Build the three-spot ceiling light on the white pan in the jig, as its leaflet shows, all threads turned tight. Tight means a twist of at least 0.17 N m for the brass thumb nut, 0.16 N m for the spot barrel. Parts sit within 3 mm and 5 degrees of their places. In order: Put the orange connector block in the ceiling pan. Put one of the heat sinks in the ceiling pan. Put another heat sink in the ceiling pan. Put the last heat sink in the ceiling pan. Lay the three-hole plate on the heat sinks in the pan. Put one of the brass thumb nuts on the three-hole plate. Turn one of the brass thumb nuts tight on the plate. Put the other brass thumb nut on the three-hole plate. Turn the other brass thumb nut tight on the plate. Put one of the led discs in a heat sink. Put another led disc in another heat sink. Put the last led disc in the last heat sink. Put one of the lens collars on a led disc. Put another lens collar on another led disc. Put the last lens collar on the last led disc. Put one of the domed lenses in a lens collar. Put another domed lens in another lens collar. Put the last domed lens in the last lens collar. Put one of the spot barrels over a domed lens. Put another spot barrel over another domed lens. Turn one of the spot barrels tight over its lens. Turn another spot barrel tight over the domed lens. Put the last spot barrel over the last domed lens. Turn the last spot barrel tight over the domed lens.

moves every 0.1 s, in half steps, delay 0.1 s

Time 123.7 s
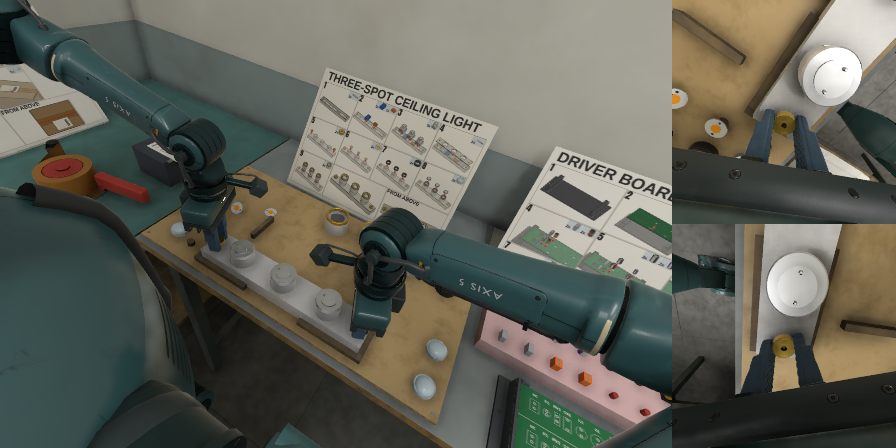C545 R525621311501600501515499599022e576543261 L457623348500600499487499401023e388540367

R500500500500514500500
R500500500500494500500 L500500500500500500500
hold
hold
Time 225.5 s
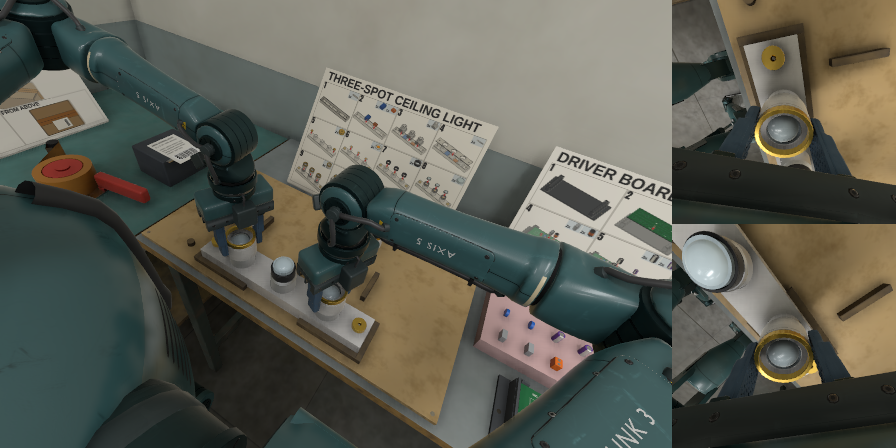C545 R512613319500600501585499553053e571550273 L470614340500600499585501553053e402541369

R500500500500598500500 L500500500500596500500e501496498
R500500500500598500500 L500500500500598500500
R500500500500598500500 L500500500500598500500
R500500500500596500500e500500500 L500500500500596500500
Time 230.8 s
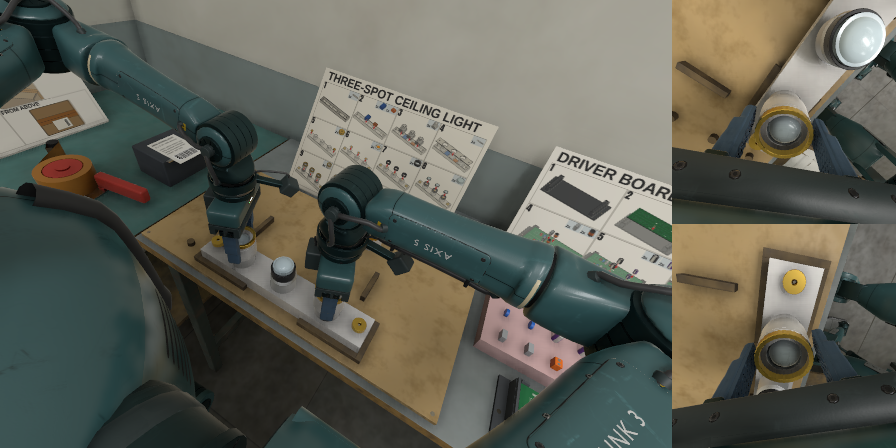C545 R511613319501600501497501400061e571552273 L470614340500600499497499400061e402542369

R500500500500406500500 L500500500500406500500
R500500500500406500500 L500500500500406500500
R500500500500406500500e500494500 L500500500500406500500
R500500500500406500500 L500500500500406500500
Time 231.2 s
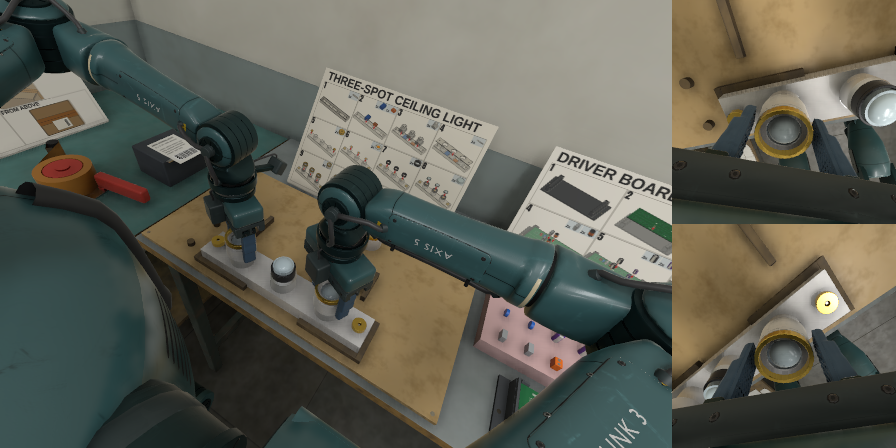C545 R511613319501600501564500423061e571552273 L470614340500600499564500423061e402542369

R500498500500406500500 L500498500500406500500e500494500
R501500498500406500500 L500500500500406500500
R501502498500418500460 L500500500500420500460
R500502500500486500460 L500502500500486500460
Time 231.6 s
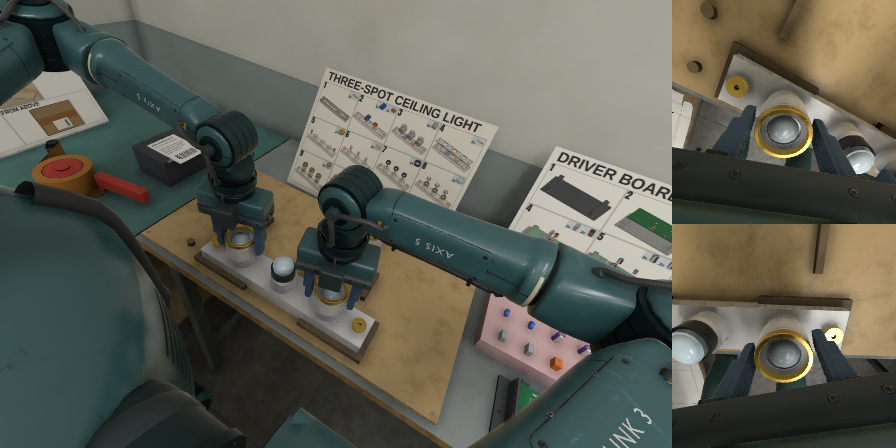C545 R512613319501600501599500483061e571551273 L470614340500600499598500483061e402542369

R499500502500560500460 L500500500500558500460
R500500500500590500460 L500500500500590500490e497498500
R500500500500594500490 L500500500500596500490
R500500500500582500490e500494500 L500500500500584500490
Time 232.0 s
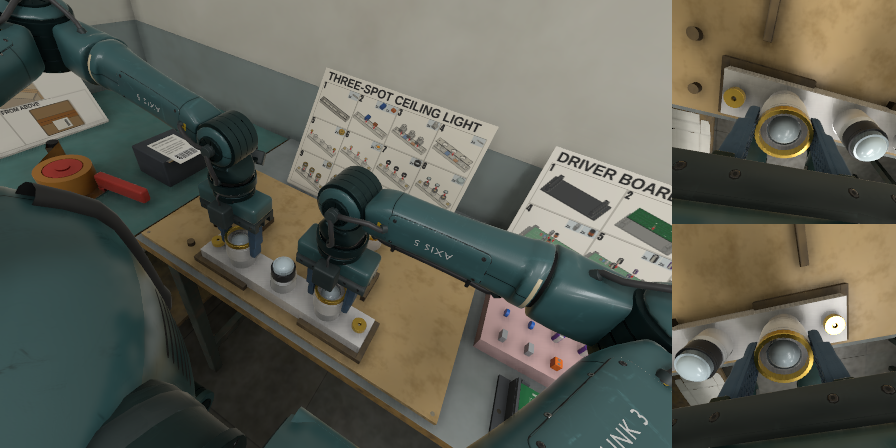C545 R511613319501600501584500445053e571552273 L470614340500600500584500446052e402542369

R502500501500566500490 L500500500500570500490
R502500501500550500500 L500502500500556500490
R502500501500540500500 L500502500500542500460
R502500501500530500500 L500502500500532500490
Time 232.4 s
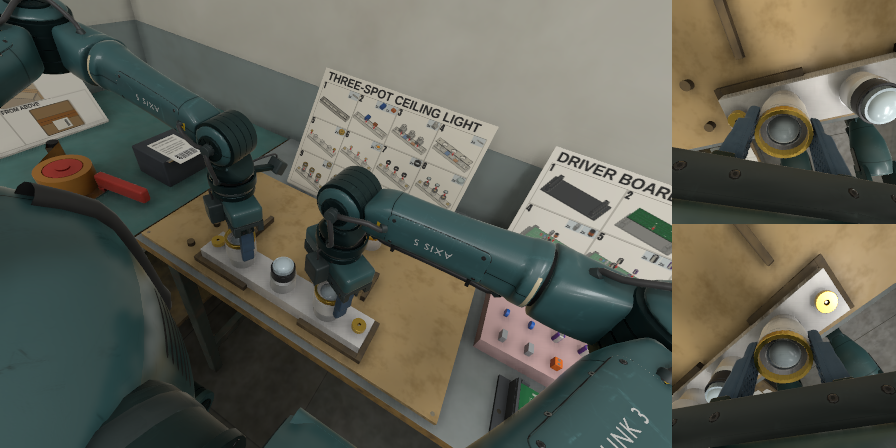C545 R511613319501600501552500415053e571551274 L470614340500600499552499414053e402543369

R502500501500522500500 L500502500502524501490
R500500500500514500500 L498502499502516501490
hold
L500500500500506500500
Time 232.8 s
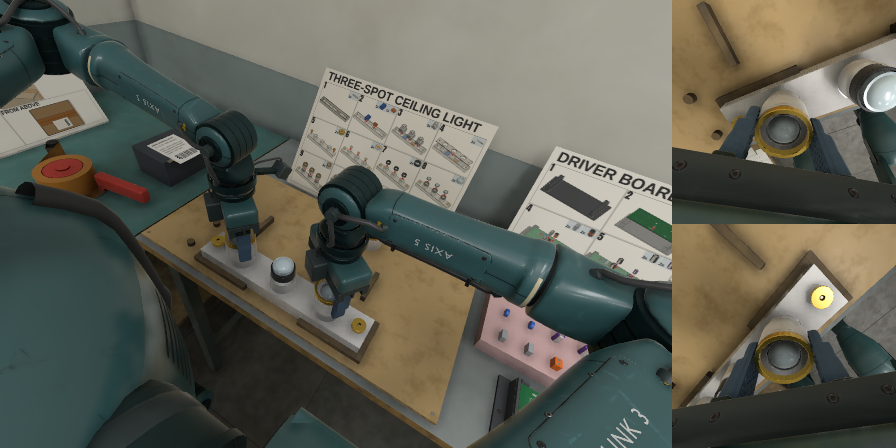C545 R512613319501600501543501410053e571551273 L470614340500600499541499409053e402543369

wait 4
R500500500500508500510 L500500500500506500510
R500500500500508500508 L500500500500506500508
hold
R500500500500502500500
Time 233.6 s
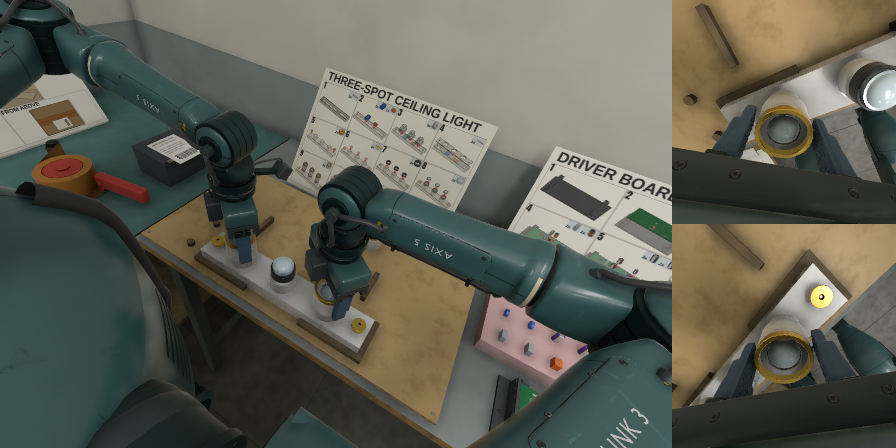C545 R511613319501600501541501409062e571551273 L470614340500600499540500408061e402543369

R500486500 L500486500
R500462500 L500462500e495474496
R506448515500496500500 L488438503
R519450539500488500500 L465424507
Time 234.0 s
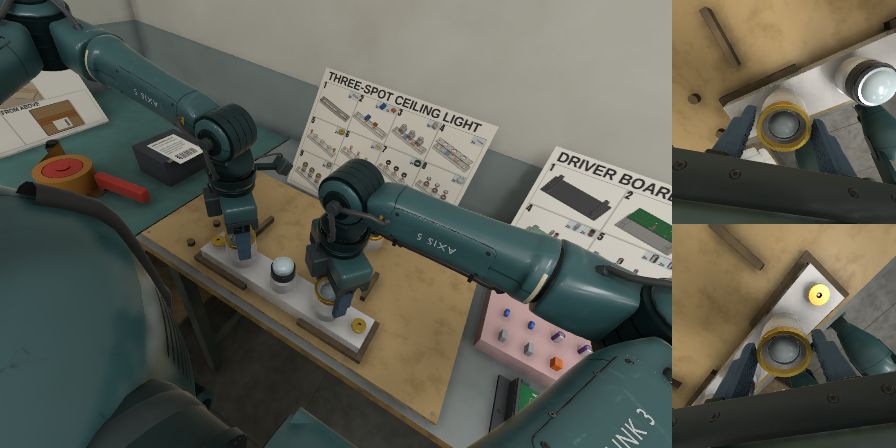C545 R512609319501600501540501408060e571549273 L470610340500600499539499408061e401540369

R530462564500480500508 L442428512500498500519
R538482583500474500500 L422440515
R542500591500470500500 L410450518
R543510589500466500500 L406462520e393500463
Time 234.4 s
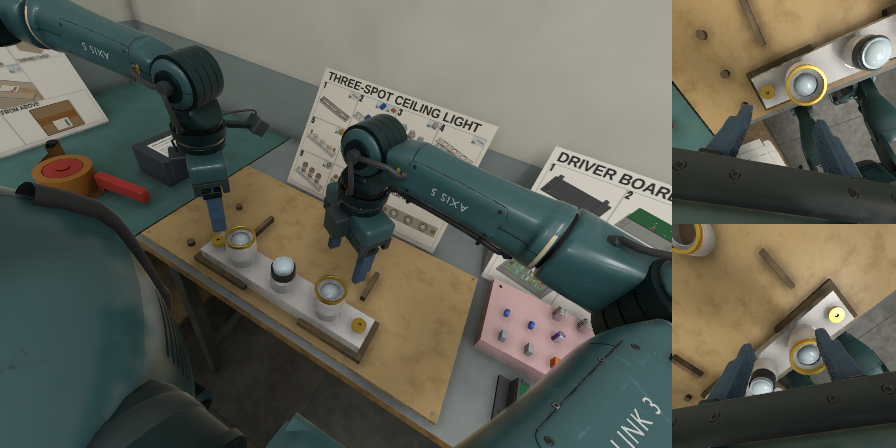C545 R518601332500600501553501415068e569546277 L458595343500600500540500408072e386535365

R545514591501466498500 L414478519
R543520589501466498500 L433500513
R543528589501468498500 L458510509
R541536585503470500500 L482508504
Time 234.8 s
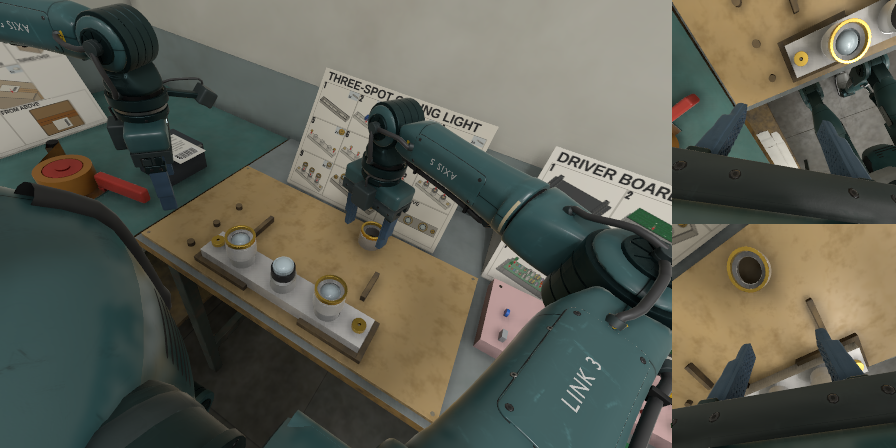C545 R527603352500600500572500431068e563549285 L440590347501600500540500408080e365537358

R535542571503474500500
R524546548501480498500
R513538527501488498500
R504520511
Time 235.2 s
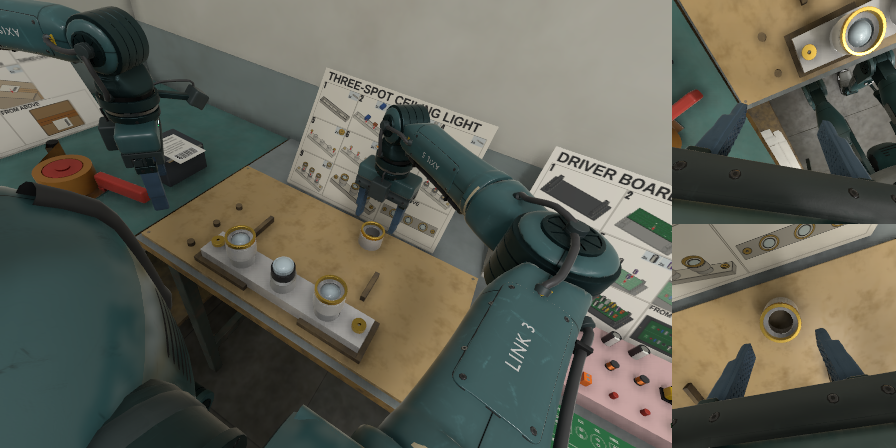C545 R535612366500600500584500446068e555554294 L438591347500600500540500408080e363538357

hold
hold
R502516501
R502532501
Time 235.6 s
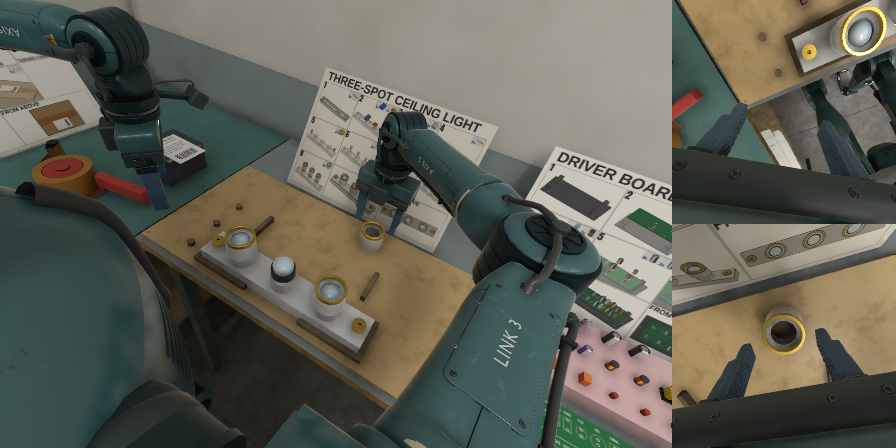C545 R535614368500600501585500448068e554555295 L438591347500600500540500408080e363538357

R500540500
R500540500
R499534502
R499524502
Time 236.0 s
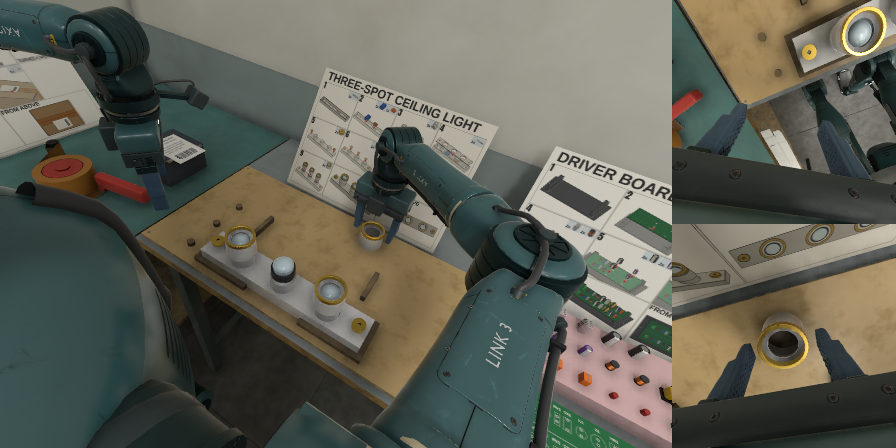C545 R535622368500600501585500448068e553559295 L438591347500600500540500408080e363538357

R498512499
R500504500
hold
R500500500
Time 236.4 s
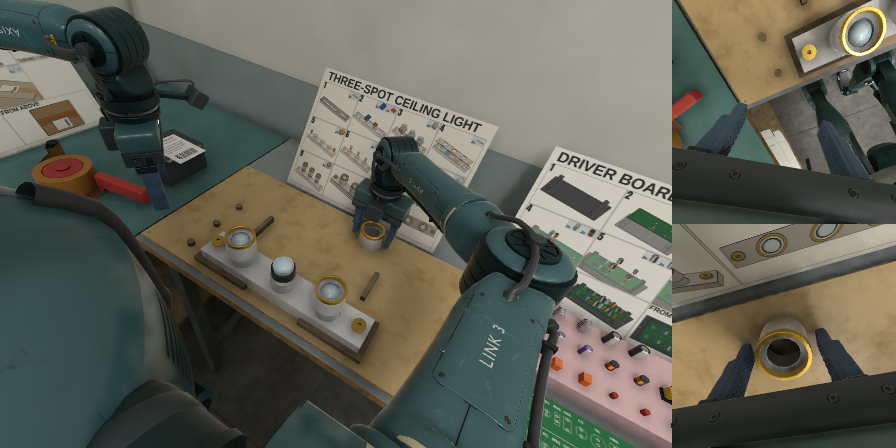C545 R535625368500600501585500448068e553561295 L438591347500600500540500408080e363538357

R500500500500498500460
R500500500500498500460
R500500500500500500460
R500500500500500500460
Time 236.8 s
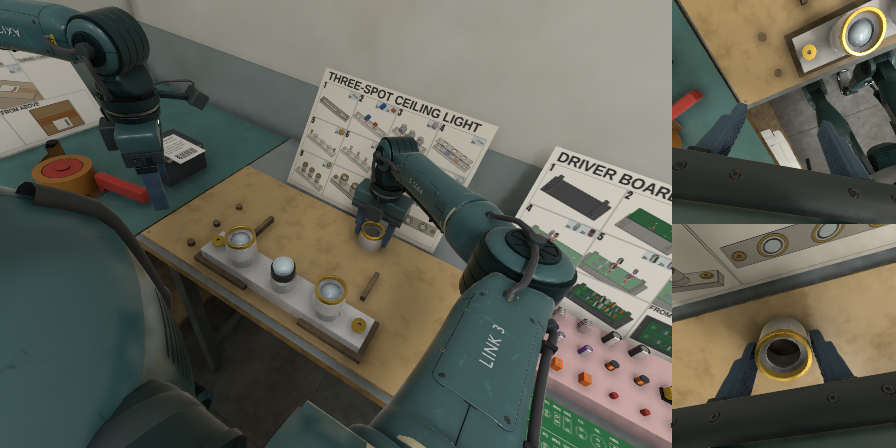C545 R535626368500600501586500448053e553561295 L438591347500600500540500408080e363538357

R500500500500500500490
R500500500500500500490
R500500500500500500490
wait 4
R498474499
R494446495
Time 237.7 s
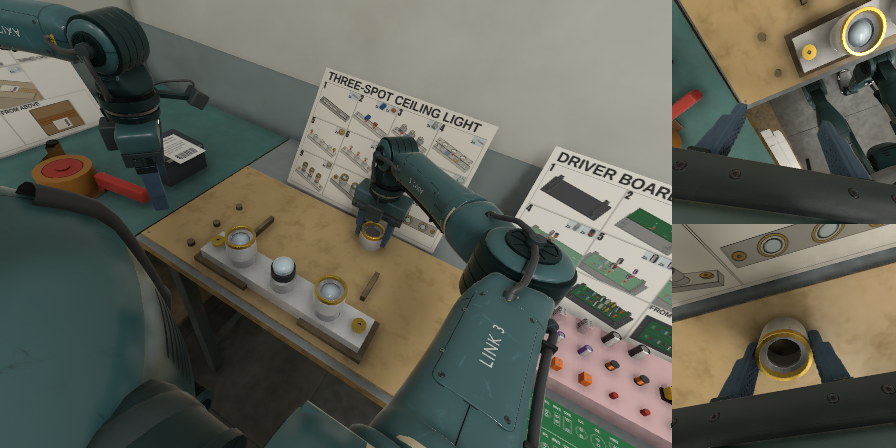C545 R535625368500600501586500448053e553561295 L438591347500600500540500408080e363538357

R482426484
R467418471
R449424455e520456483
R433438443500498500500e517462483
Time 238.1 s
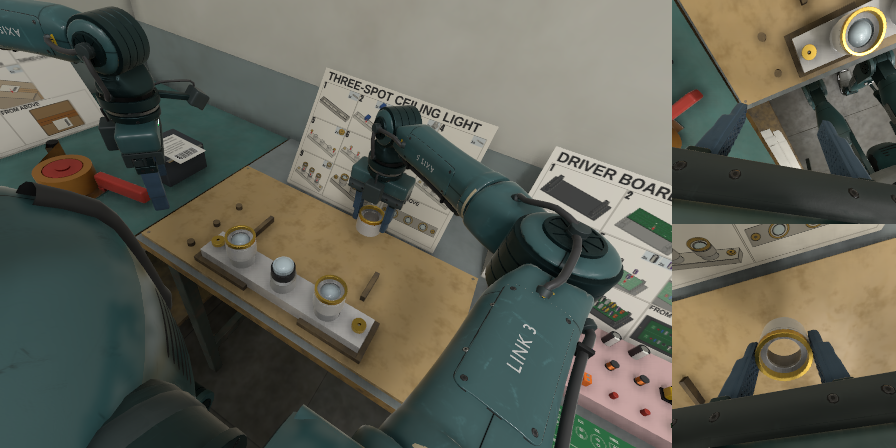C545 R530609363501600502586500448053e556553293 L438591347500600500540500408080e363538357

R425454437e512472487
R421468432497498500500e508480489
R418478429e505484494
R418488429e496486502
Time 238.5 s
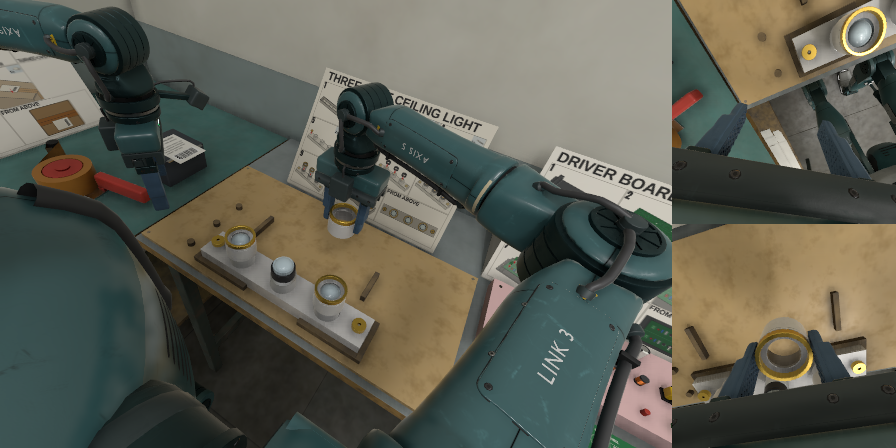C545 R513599349501600502586500450053e559546289 L438591347500600500540500408080e363538357

R416496428499498502500
R418506432
R433516446
R453526460
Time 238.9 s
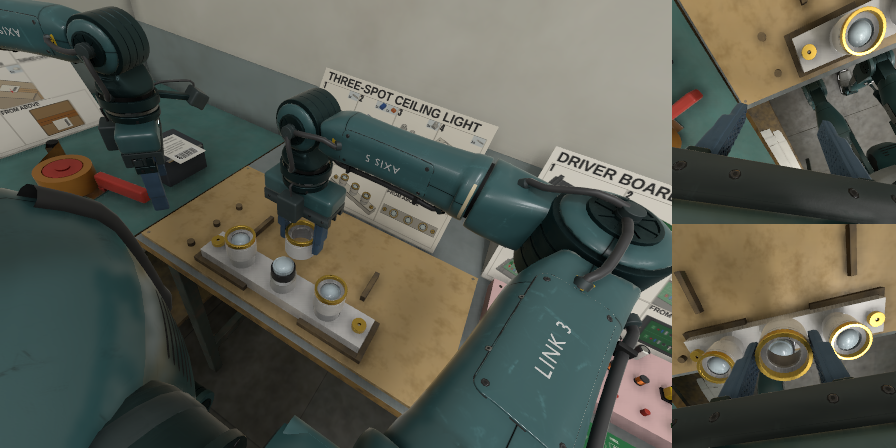C545 R495599334501600502587500451053e558544290 L438591347500600500540500408080e363538357

R475518479
R492506494
hold
hold
hold
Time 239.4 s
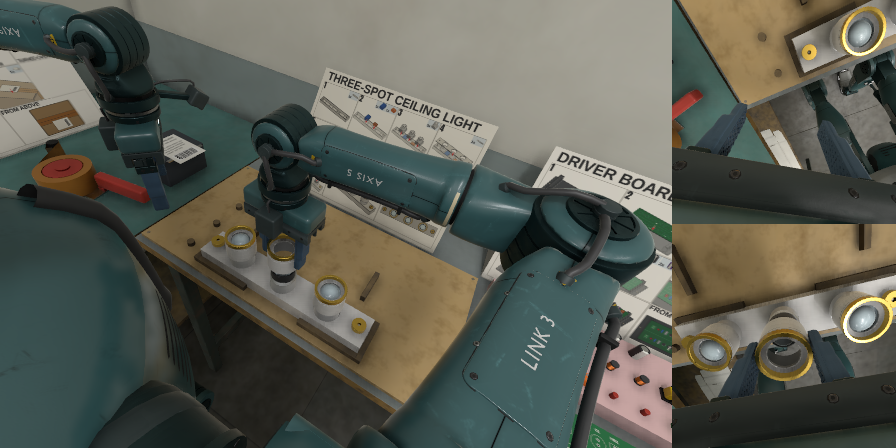C545 R491603330501600501587500451053e556546292 L438591347500600500540500408080e363538357

R500504500
R500510500
R500512500
R500510500
R500508500
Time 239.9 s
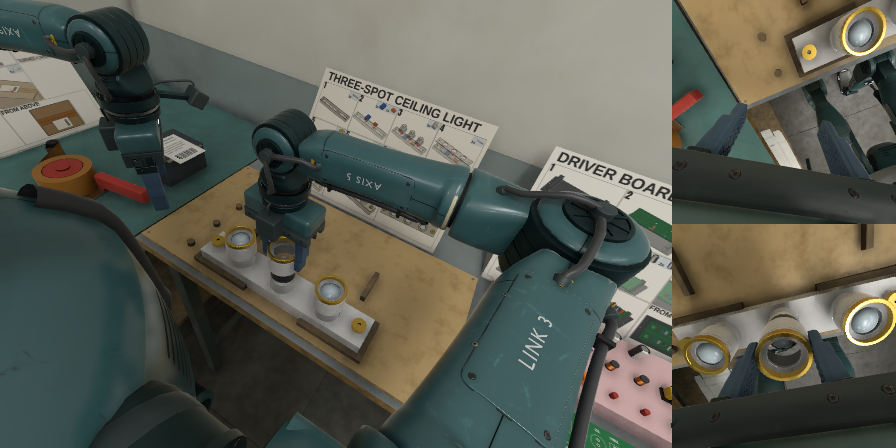C545 R491604330501600501587500450053e556547293 L438591347500600500540500408080e363538357

R500510500
R500510500
R500510500
R500510500
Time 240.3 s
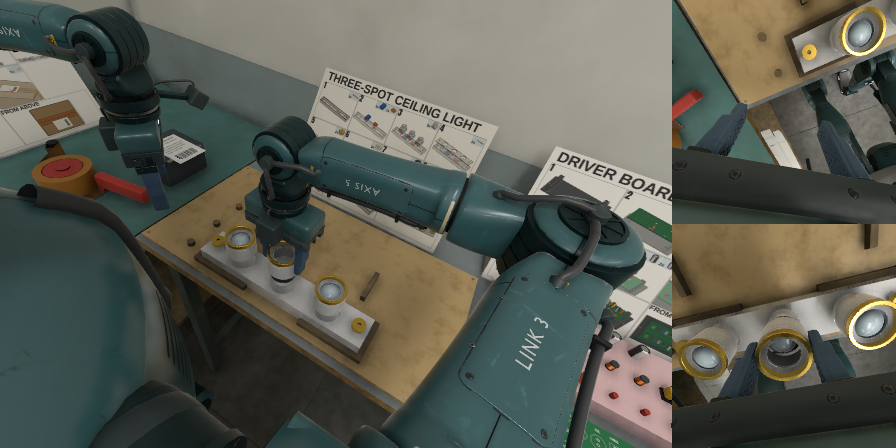C545 R491607331500600501587500451053e556548293 L438591347500600500540500408080e363538357

R500510500
R500510500
R500510500
R500510500
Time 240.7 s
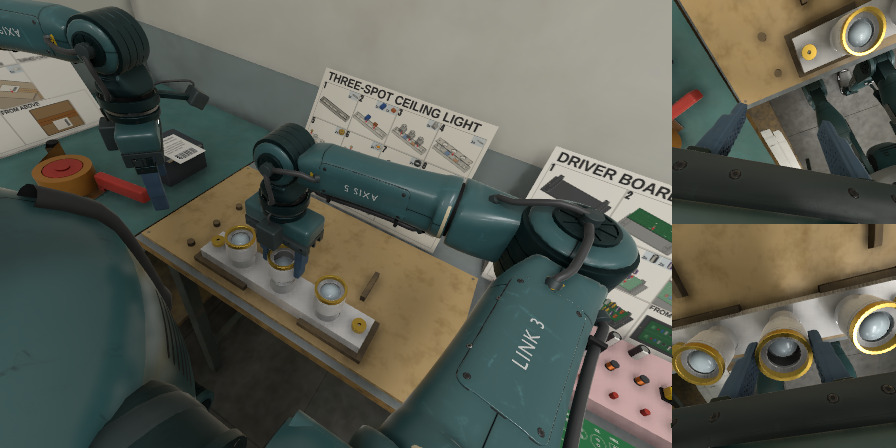C545 R491609330501600501587500451053e556549293 L438591347500600500540500408080e363538357

R500510500
R500508500
R500508500
R500506500
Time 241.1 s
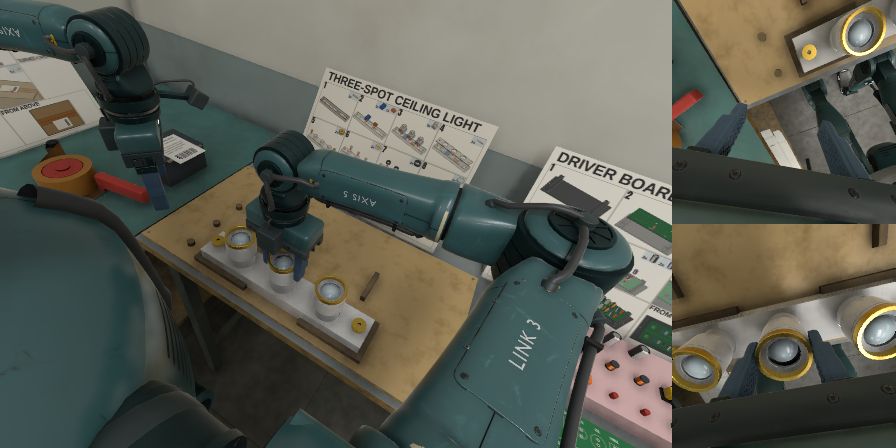C545 R491611331501600501587500451053e556550293 L438591347500600500540500408080e363538357

hold
hold
R500500500
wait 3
R500502500500544500507
R500502500500588500500
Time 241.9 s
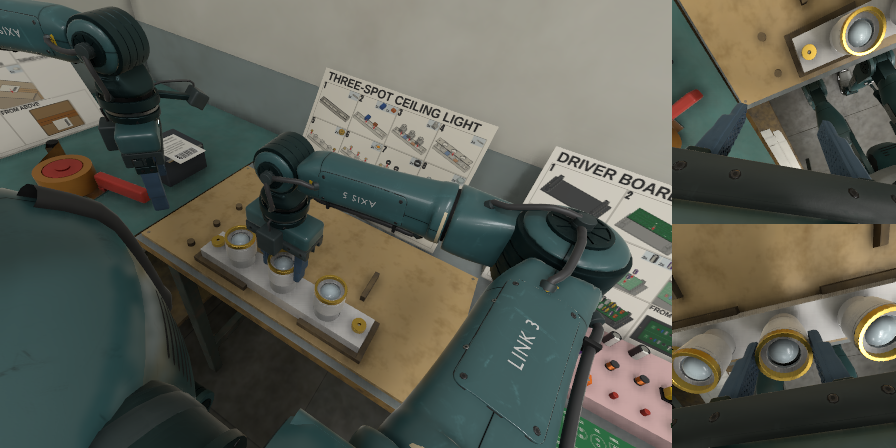C545 R491611331501600501587500451053e556551293 L438591347500600500540500408080e363538357

R500504500500604500500
R500504500500604500500
R500504500500604500500
R500504500500606500500
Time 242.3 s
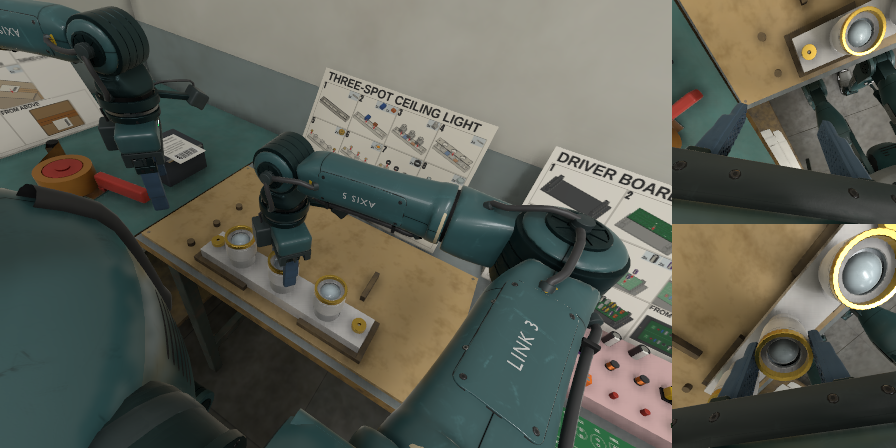C545 R491611331501600501532501405053e556551293 L438591347500600500540500408080e363538357

R500504500500606500500
R500504500500606500500
R500504500500606500500e500496500
R500504500500606500500
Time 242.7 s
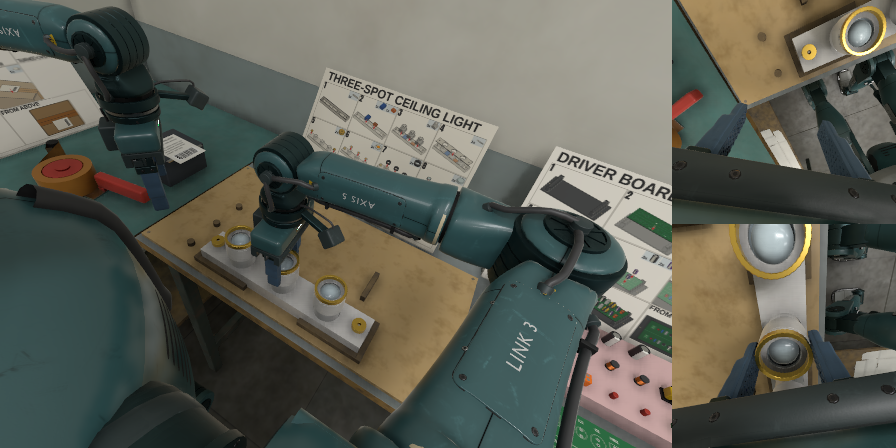C545 R491612330501600501454501411053e556552293 L438591347500600500540500408080e363538357

R500504500500606500500
R500504500500604500500
R500504500500604500500
R500504500502606501500
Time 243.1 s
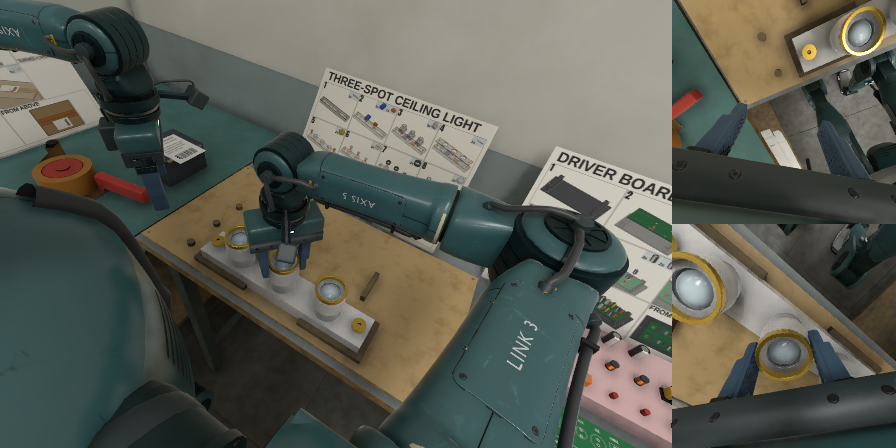C545 R491612330501600501404501472053e556551293 L438591347500600500540500408080e363538357

R500504500502606501500
R500504500500606500500
R500504500500604500500
R500504500500604500500e501498498
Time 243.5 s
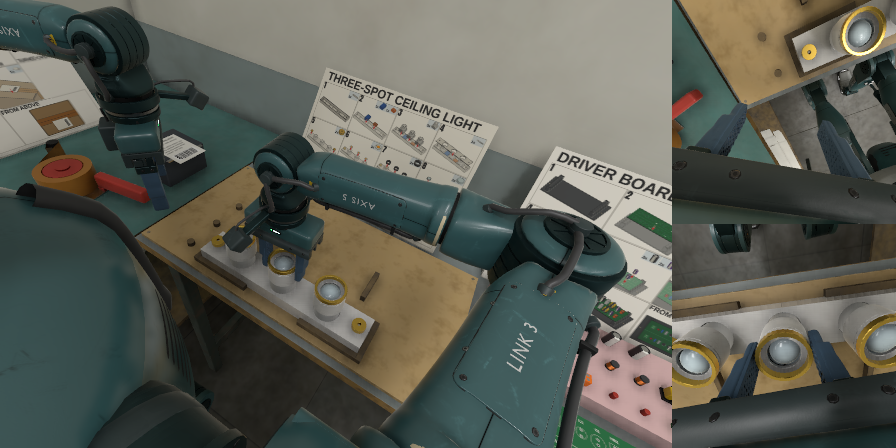C545 R491612330501600501414500550053e556552293 L438591347500600500540500408080e363538357

R500504500499606502500
R500504500500606500500
R500504500500606500500
R500504500500598500500
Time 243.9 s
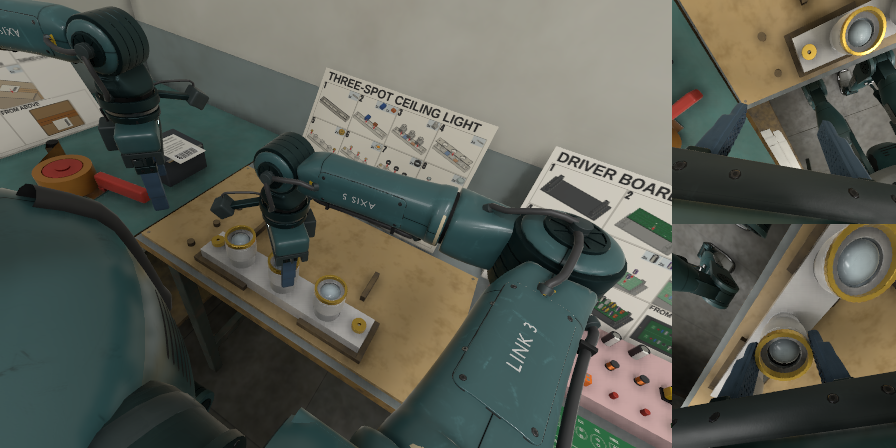C545 R491612330501600501476499597053e556552293 L438591347500600500540500408080e363538357

R500504500500562500500
hold
hold
hold
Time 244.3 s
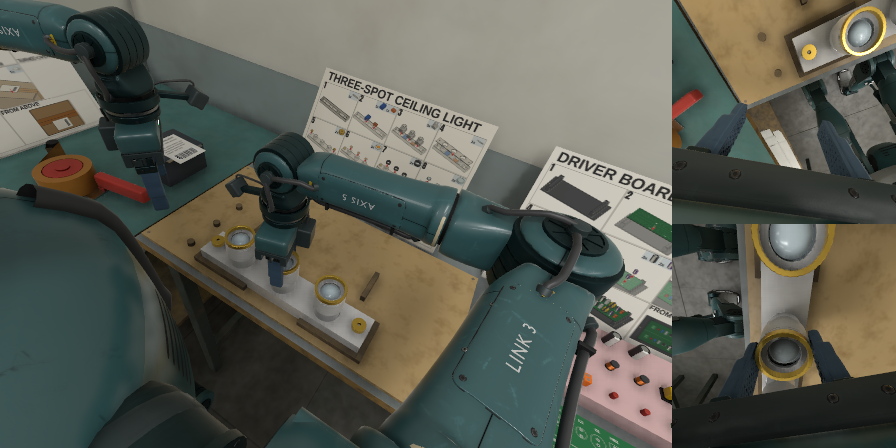C545 R491612331500600501523499597053e556553293 L438591347500600500540500408080e363538357

R500500500500500500500
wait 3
R500502500500452500510
R500504500500406500507
R500504500500392500500
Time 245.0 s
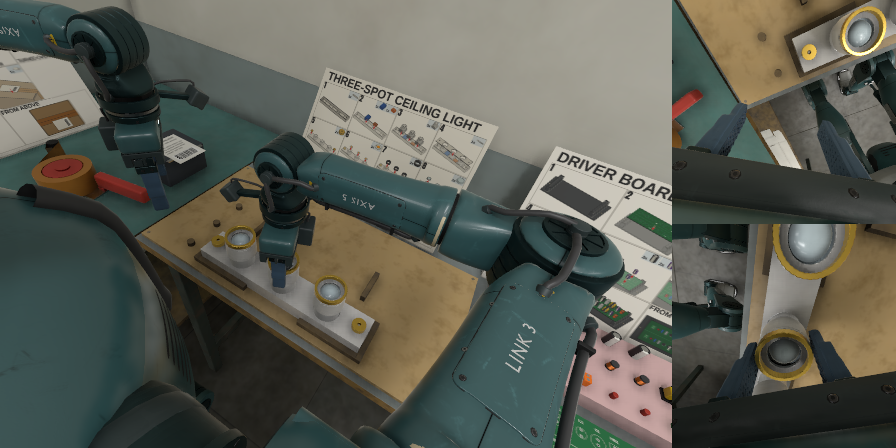C545 R491612331500600501498499600059e556553293 L438591347500600500540500408080e363538357

R500500500500392500500
R500500500500390500500
R500500500500390500500
R500500500500392500500
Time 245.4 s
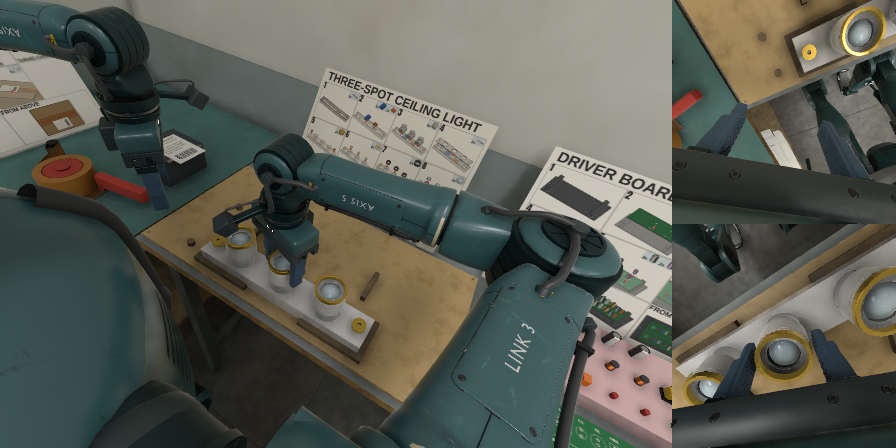C545 R491612331500600501425500566060e556553293 L438591347500600500540500408080e363538357

R500500500500390500500
R500500500500390500500e501492498
R500500500500390500500
R500500500500390500500
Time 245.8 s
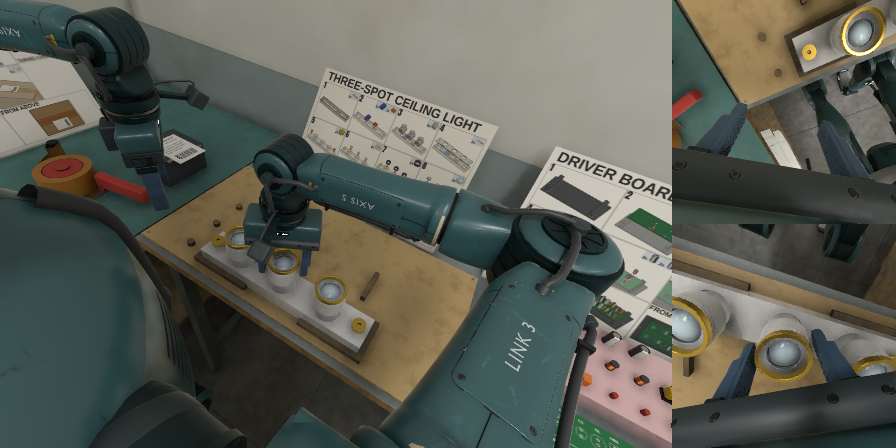C545 R491612330501600501401501488060e556552293 L438591347500600500540500408080e363538357

R500500500500392500500
R500500500500392500500
R500500500500390500500
R500500500500392500500
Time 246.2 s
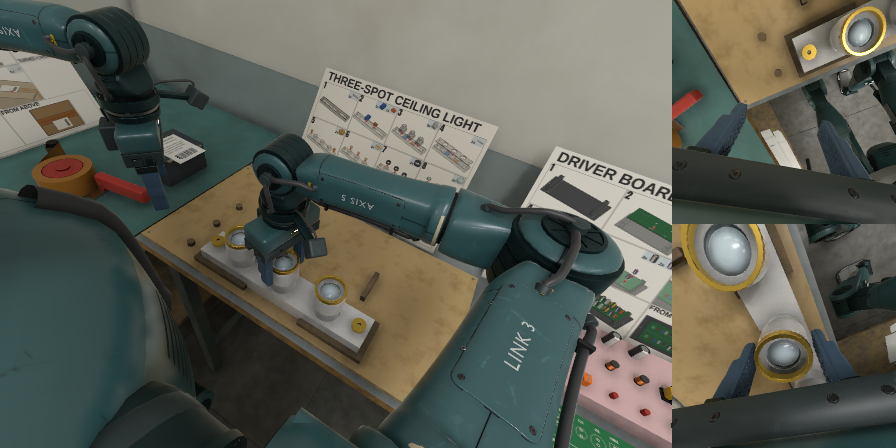C545 R491612330501600501442501418060e556552293 L438591347500600500540500408080e363538357

R502500501500392500500
R502500501500392500500
R500500500500390500500e500494500
R500500500500392500500
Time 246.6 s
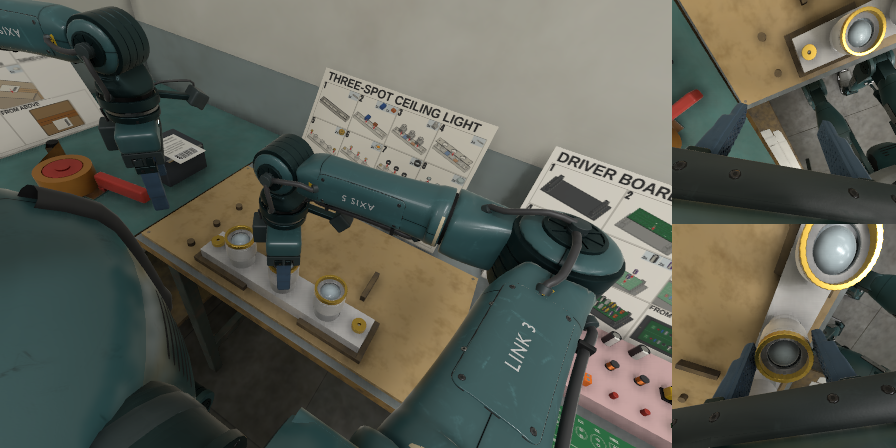C545 R491612331501600501521501402060e556552293 L438591347500600500540500408080e363538357

R500500500500392500500
R500500500500392500500
R500500500500390500500
R500500500500390500500
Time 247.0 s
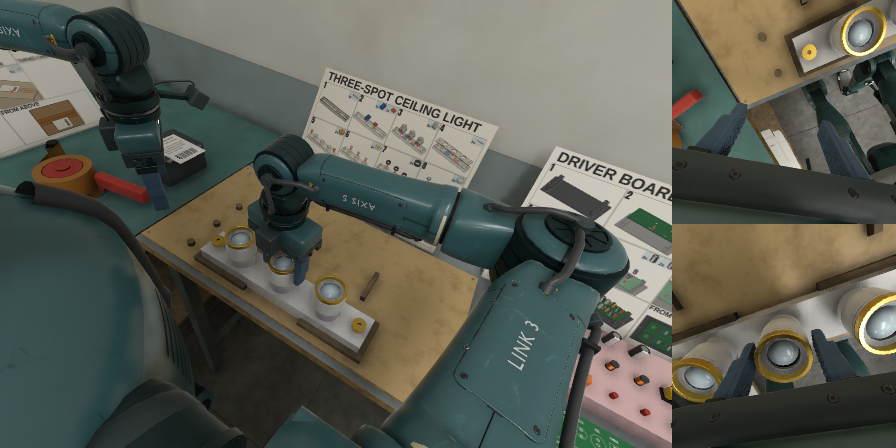C545 R491612331501600502587500450060e556552293 L438591347500600500540500408080e363538357

R500500500498392499500
R500500500498390499500
R500500500500390500500
R500500500500392500500
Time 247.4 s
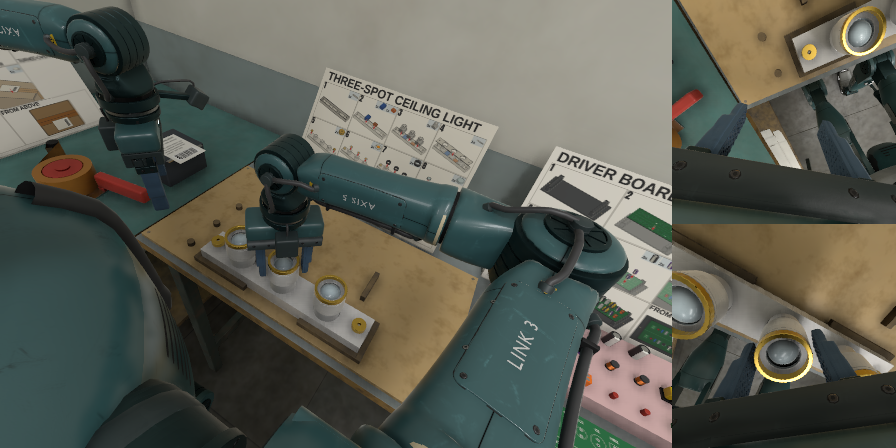C545 R491612331500600501595499531060e556552293 L438591347500600500540500408080e363538357

R500500500500406500491
R500500500500484500500
R500500500500566500500e500496500
R500500500500602500500
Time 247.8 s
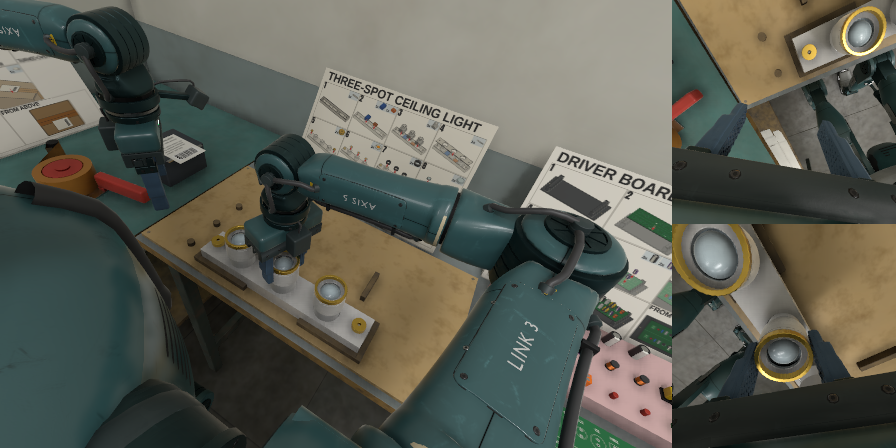C545 R491612331500600501579499561053e556552293 L438591347500600500540500408080e363538357

R500500500500608500500
R500500500500610500497
R500500500500610500500
R500500500500610500500e500496500
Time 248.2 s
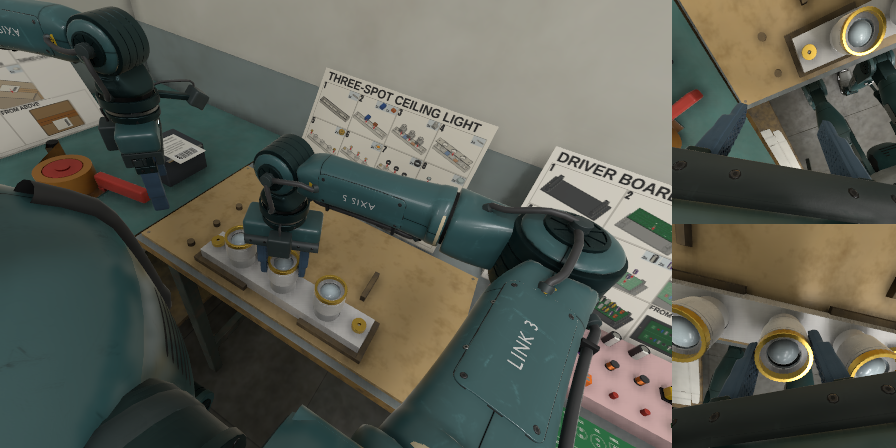C545 R491612331501600501599500484053e556552293 L438591347500600500540500408080e363538357

R500500500500610500500
R500500500500610500500
R500500500500610500500
R500500500500610500500
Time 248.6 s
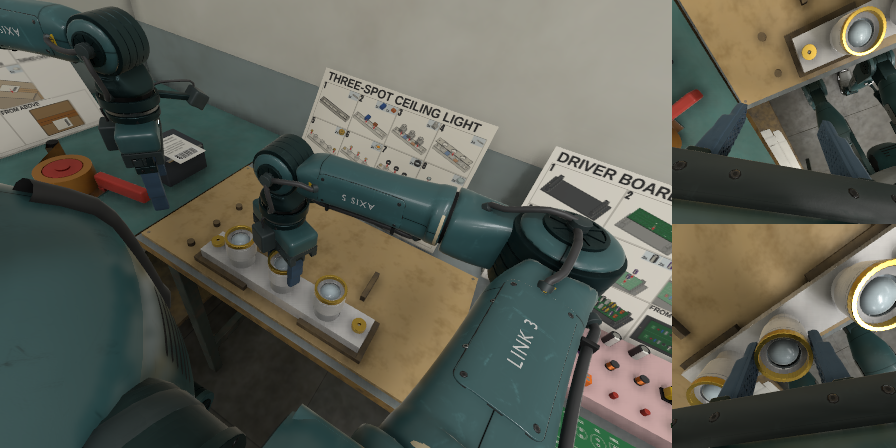C545 R491612331501600501554501416053e556552293 L438591347500600500540500408080e363538357

R500500500500608500500
R500500500500610500500e502498501
R500500500500610500500
R501500498500610500500
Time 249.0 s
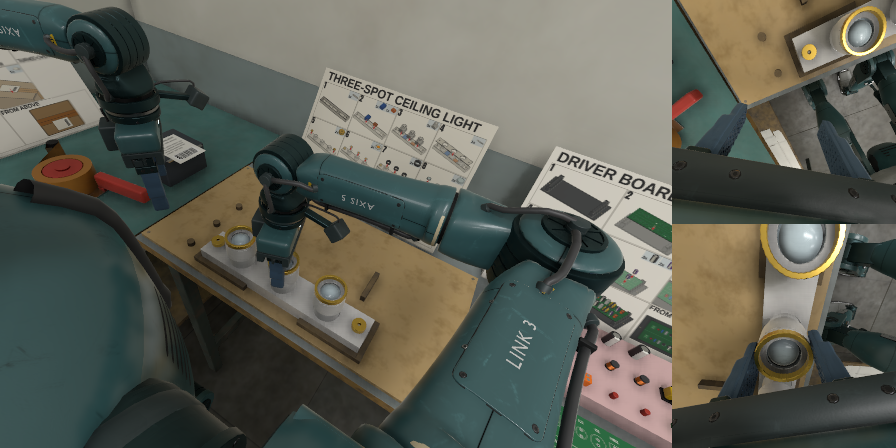C545 R491612331501600501474501404053e556552293 L438591347500600500540500408080e363538357

R501500498500610500500
R500500500500608500500
R500500500500608500500e502498501
R500500500500610500500
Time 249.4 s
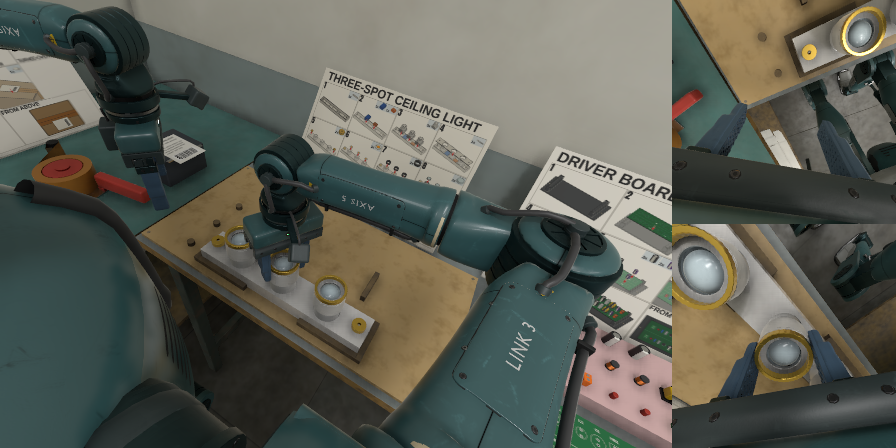C545 R491612331501600501407501464053e556553293 L438591347500600500540500408080e363538357

R500500500500610500500
R500500500500610500500
R500500500500610500500
R500500500500610500500
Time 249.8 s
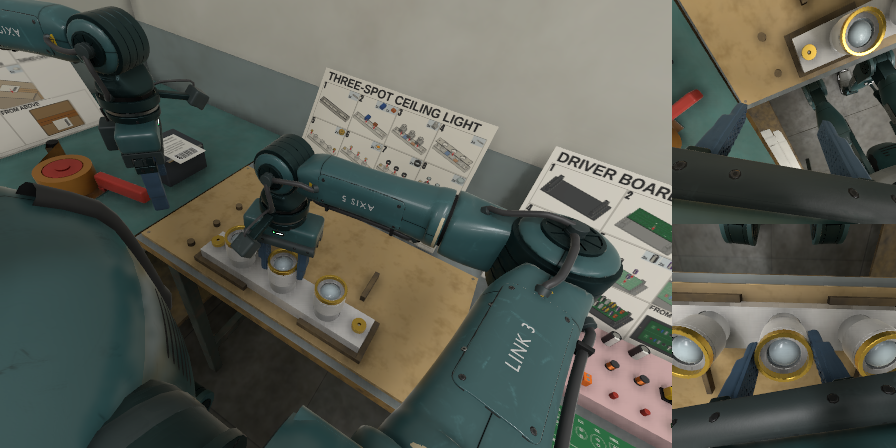C545 R491612331500600501411500545053e556553293 L438591347500600500540500408080e363538357

R500500500500610500500e503494500
R500500500500610500500
R500500500500610500500
R500500500500608500500
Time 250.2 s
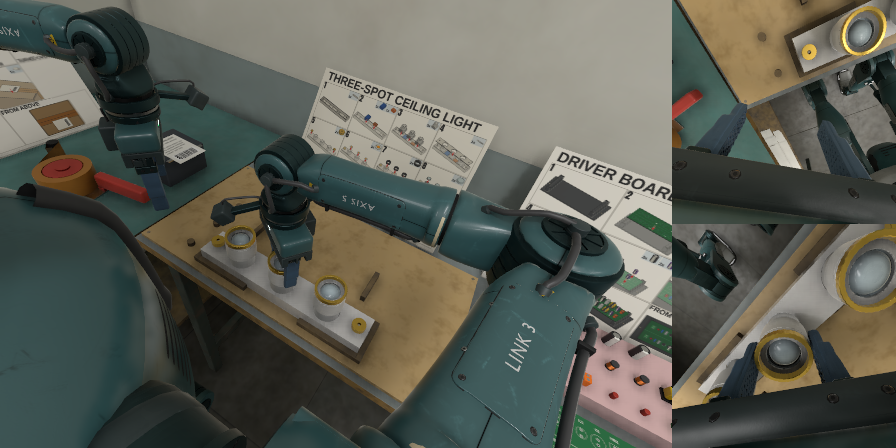C545 R491612331500600501464499593053e556553293 L438591347500600500540500408080e363538357

R500500500500602500500
R500500500500564500500
R500500500500522500500
hold
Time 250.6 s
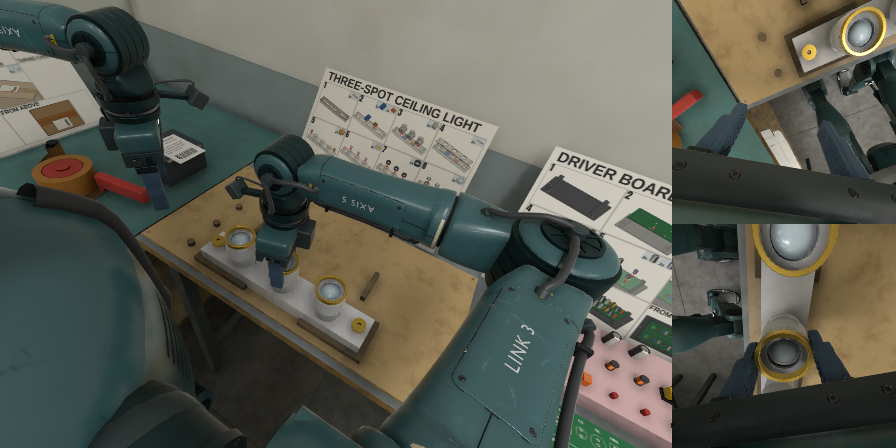C545 R491612331500600501523499597053e556554293 L438591347500600500540500408080e363538357

hold
R500500500500452500507
R500500500500406500500
R500500500500392500500
